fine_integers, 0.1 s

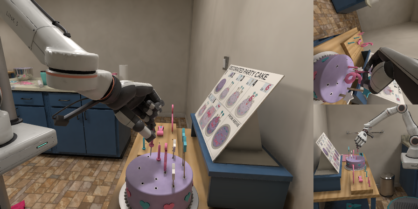R 667 104 1074, 60 26 -76, -31 95 8, 0, tips 24 52 155, 26 78 157, 9 62 100, -14 58 89, -30 56 80. Camera 827 -351 1306, -32 91 -28, 94 33 2
66747,10385,107406,-3499,24191,2327,0,2437,5238,15460,2626,7779,15704,897,6205,10014,-1369,5753,8879,-3000,5622,8037

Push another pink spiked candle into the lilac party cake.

69137,7483,105758,-4468,23653,2882,20,2509,5379,15445,2635,7630,15659,887,6200,9998,-1380,5768,8848,-2956,5622,8036
